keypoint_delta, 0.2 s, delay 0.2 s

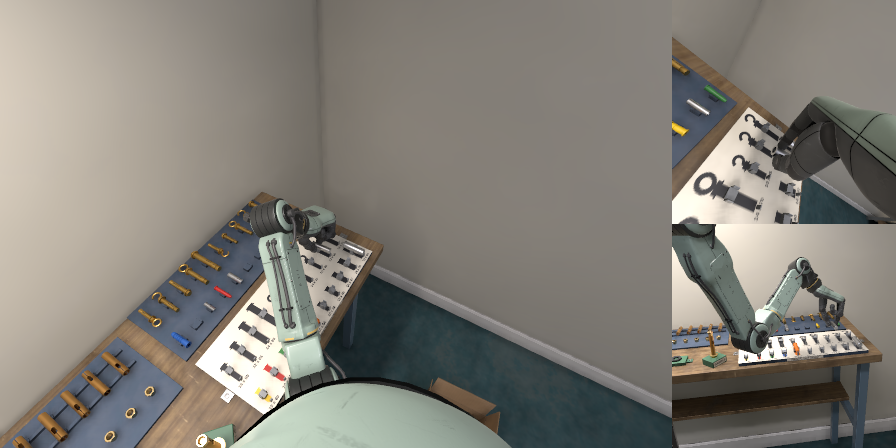R -52 695 532, 10 99 -1, 54 -5 84, 2, tips 20 40 148, 22 69 151, 8 54 76, -13 51 68. Base. Camera 790, 0 76 65, 100 0 0

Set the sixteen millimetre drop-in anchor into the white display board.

R566527491504500504500500496t501513496i502487496m500500500r500499500 B500500500
